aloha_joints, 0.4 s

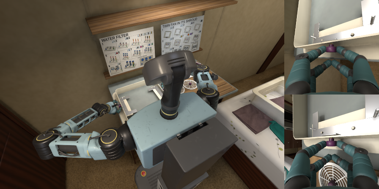R joints 77 45 -90 56 -62 102 -159, 469 -286 46, -49 41 -77, 84 -3 -55, 20, tips 18 -18 130, 19 18 131, -19 6 127, -19 -6 127. L joints 83 66 -108 119 -114 26 -130, 489 137 43, 45 -54 -71, -84 3 -55, 20, tips 19 17 130, 19 -19 131, -19 -6 127, -19 6 127. Torso joints 648. Base. Camera -188 204 828, 64 -27 -72, -44 -90 -6
[1.445, 1.151, -1.880, 2.070, -1.983, 0.453, -2.267, 0.18, 0.019, 0.017, 0.130, 0.019, -0.019, 0.131, -0.019, -0.006, 0.127, -0.019, 0.006, 0.127, 1.341, 0.781, -1.571, 0.985, -1.084, 1.782, -2.782, 0.18, 0.018, -0.018, 0.130, 0.019, 0.018, 0.131, -0.019, 0.006, 0.127, -0.019, -0.006, 0.127, 0.648, 0.000, 0.000, 0.000]

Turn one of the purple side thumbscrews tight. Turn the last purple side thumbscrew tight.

[1.510, 1.093, -1.878, 1.991, -1.640, 0.582, -2.438, 0.26, 0.019, 0.021, 0.130, 0.019, -0.023, 0.131, -0.019, -0.012, 0.127, -0.019, 0.012, 0.127, 1.349, 0.931, -1.550, 1.248, -1.145, 1.613, -2.734, 0.26, 0.018, -0.022, 0.130, 0.019, 0.023, 0.131, -0.019, 0.012, 0.128, -0.019, -0.012, 0.128, 0.648, 0.000, 0.000, 0.000]
